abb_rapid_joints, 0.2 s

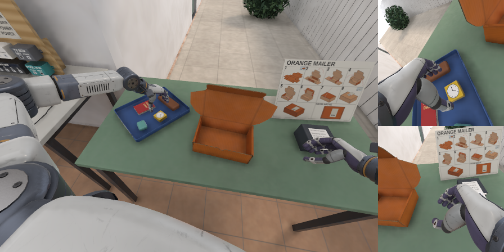R joints 69 76 -88 113 74 -23 59, 530 -242 943, 4 64 -77, 100 -6 0, 39, tips 15 20 124, 21 74 125, 4 74 125, -12 75 122, -27 77 109. L joints 77 71 -95 91 82 -36 5, 583 397 883, 0 0 -100, -95 32 0, 84, tips 15 3 124, 21 -96 126, 4 -96 125, -12 -97 122, -27 -94 107. Torso joints 703. Base. Head 24 51. Camera 120 30 1410, 58 25 -77, 40 -92 0
T_ROB_R: MoveAbsJ [69.0,76.0,-87.9,113.4,73.9,-23.2,59.3], vmax, fine, tool0;
T_ROB_R: g_MoveTo 39.2;
T_ROB_R: Set_thumb [15.0,19.7,123.9];
T_ROB_R: Set_index [20.9,73.8,125.4];
T_ROB_R: Set_middle [4.5,74.1,125.2];
T_ROB_R: Set_ring [-12.3,75.1,121.9];
T_ROB_R: Set_little [-27.4,77.0,108.9];
T_ROB_L: MoveAbsJ [76.9,70.6,-94.7,91.4,82.0,-36.2,4.9], vmax, fine, tool0;
T_ROB_L: g_MoveTo 83.8;
T_ROB_L: Set_thumb [14.8,2.7,124.2];
T_ROB_L: Set_index [20.8,-96.1,125.6];
T_ROB_L: Set_middle [3.9,-95.9,125.2];
T_ROB_L: Set_ring [-12.2,-97.5,121.8];
T_ROB_L: Set_little [-26.9,-93.9,107.4];
Set_torso [703.3];
Set_base [0.0,0.0,0.0];
Set_head [23.6,50.6];

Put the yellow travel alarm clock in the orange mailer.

T_ROB_R: g_MoveTo 39.3;
T_ROB_R: Set_thumb [15.2,19.9,124.1];
T_ROB_R: Set_index [20.9,73.7,125.6];
T_ROB_R: Set_middle [4.4,74.0,124.8];
T_ROB_R: Set_ring [-12.4,75.6,121.9];
T_ROB_R: Set_little [-27.5,77.5,108.9];
T_ROB_L: MoveAbsJ [72.9,68.8,-95.5,88.3,81.6,-31.6,3.9], vmax, fine, tool0;
T_ROB_L: Set_thumb [15.0,2.4,124.1];
T_ROB_L: Set_index [20.8,-96.4,124.8];
T_ROB_L: Set_middle [3.9,-96.1,125.2];
T_ROB_L: Set_ring [-12.1,-98.0,121.8];
T_ROB_L: Set_little [-27.7,-97.2,105.5];
Set_base [0.1,-0.2,0.0];
